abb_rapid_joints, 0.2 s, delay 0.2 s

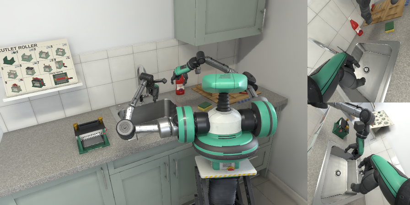R joints 116 3 -59 90 87 -77 2, 375 204 1226, 30 12 -94, 6 99 15, 36, tips 15 11 124, 15 82 125, 6 44 74, -10 40 66, -21 39 59. L joints 117 99 -68 125 103 -87 15, 372 354 1124, 0 -1 -100, -97 25 -1, 22, tips 15 -21 124, 15 -73 125, 6 -43 74, -10 -40 66, -22 -39 60. Torso joints 211. Base. Camera -961 337 1805, 88 2 -47, -1 -100 -7
T_ROB_R: MoveAbsJ [116.0,2.8,-58.8,89.9,87.4,-76.9,2.4], vmax, fine, tool0;
T_ROB_R: g_MoveTo 36.5;
T_ROB_R: Set_thumb [15.3,11.3,124.1];
T_ROB_R: Set_index [15.2,81.8,125.5];
T_ROB_R: Set_middle [5.9,43.7,74.1];
T_ROB_R: Set_ring [-9.7,40.2,65.9];
T_ROB_R: Set_little [-21.3,38.6,59.3];
T_ROB_L: MoveAbsJ [116.8,98.8,-67.7,125.3,102.7,-87.3,15.5], vmax, fine, tool0;
T_ROB_L: g_MoveTo 21.9;
T_ROB_L: Set_thumb [15.3,-21.1,124.2];
T_ROB_L: Set_index [14.9,-72.8,125.4];
T_ROB_L: Set_middle [5.9,-43.2,73.6];
T_ROB_L: Set_ring [-10.0,-40.5,65.9];
T_ROB_L: Set_little [-21.7,-39.0,59.6];
Set_torso [210.6];
Set_base [0.0,0.0,0.0];

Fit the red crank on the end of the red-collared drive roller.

T_ROB_R: MoveAbsJ [116.0,2.8,-58.7,89.7,87.6,-77.2,2.3], vmax, fine, tool0;
T_ROB_R: g_MoveTo 36.7;
T_ROB_R: Set_thumb [15.2,11.1,124.0];
T_ROB_R: Set_index [15.1,82.1,125.6];
T_ROB_R: Set_middle [5.8,43.6,73.4];
T_ROB_R: Set_ring [-9.7,40.2,66.0];
T_ROB_R: Set_little [-20.7,38.6,59.5];
T_ROB_L: MoveAbsJ [116.9,98.7,-67.6,125.4,102.7,-87.4,15.6], vmax, fine, tool0;
T_ROB_L: g_MoveTo 21.5;
T_ROB_L: Set_thumb [15.3,-21.4,124.2];
T_ROB_L: Set_index [14.8,-72.8,125.4];
T_ROB_L: Set_middle [5.8,-43.4,73.2];
T_ROB_L: Set_ring [-10.0,-40.6,65.7];
T_ROB_L: Set_little [-21.4,-38.9,59.6];
Set_base [40.6,-52.2,-5.2];
